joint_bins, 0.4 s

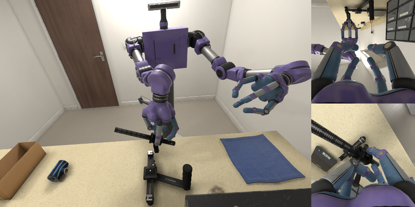R joints 65 -14 46 32 -133 -34, 793 -141 139, 13 -15 -98, 1 99 -15, 2, tips 0 34 122, 29 0 186, 0 55 179, -27 0 185. L joints 57 18 53 121 -110 -84, 804 204 289, 27 -93 -24, 70 37 -61, 46, tips 0 33 179, 33 0 179, 0 -33 179, -33 0 179. Camera 1244 -138 600, -85 1 -53, 7 99 -8

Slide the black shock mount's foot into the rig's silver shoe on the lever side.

127 128 127 126 130 127 2 128 128 128 128 128 128 128 128 128 128 128 128 128 128 128 128 128 128 61 128 128 128 128 128 128 128 128 128 128 128 128
